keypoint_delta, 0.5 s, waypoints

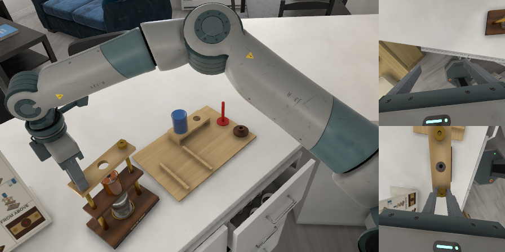R -305 562 408, 0 100 0, 68 0 -73, 26. L -373 553 84, 0 100 0, 54 0 84, 128. Base. Camera 829, -5 70 71, 100 7 0

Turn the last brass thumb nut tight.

R500500500509500496490500504 L500500500 B500500500
